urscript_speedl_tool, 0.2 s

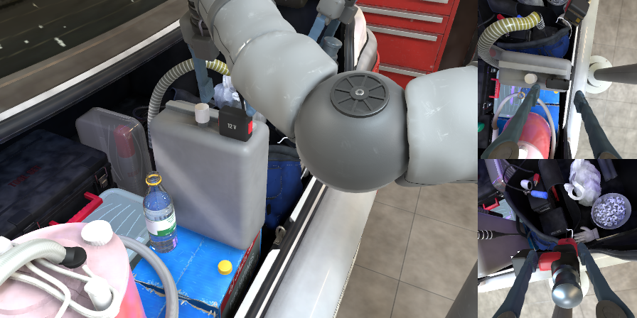R 169 427 935, -33 94 3, 57 17 80, 86. L -18 361 631, 12 97 23, 88 0 -48, 75. Camera 922, 0 62 79, 100 0 0

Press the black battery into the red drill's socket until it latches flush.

speedl(in_tool([0.000, 0.000, 0.000, 0.00, 0.00, 0.00]), a=5) # right
rq_move(111) # right
speedl(in_tool([0.000, 0.002, 0.000, 0.00, 0.00, 0.00]), a=5) # left
rq_move(101) # left
